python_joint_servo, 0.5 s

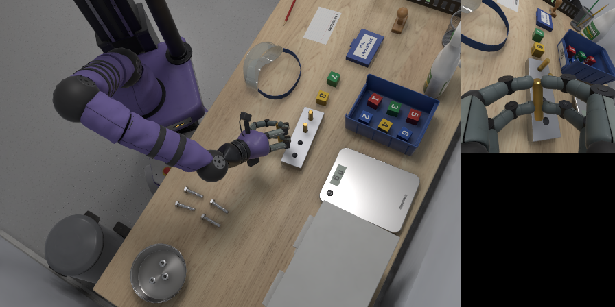R joints 14 40 53 111 42 47 -61, 369 384 93, -40 76 -51, 61 63 47, 7, tips 18 -12 130, 18 11 129, -18 11 129, -18 -12 130. Torso joints 491. Camera 895 292 1213, -41 -5 -91, 24 96 -16
arm.servo_j([0.245, 0.694, 0.918, 1.940, 0.726, 0.819, -1.069])
arm.gripper.move(0.007)
arm.move_thumb(0.018, -0.012, 0.130)
arm.move_index(0.018, 0.011, 0.129)
arm.move_middle(-0.018, 0.011, 0.129)
arm.move_ring(-0.018, -0.012, 0.130)
torso.move(0.491)

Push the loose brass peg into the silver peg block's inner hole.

arm.servo_j([0.205, 1.080, 0.920, 1.824, 0.984, 0.934, -0.878])
arm.gripper.move(0.000)
arm.move_thumb(0.018, -0.005, 0.126)
arm.move_index(0.018, 0.000, 0.123)
arm.move_middle(-0.018, -0.001, 0.123)
arm.move_ring(-0.018, 0.002, 0.123)
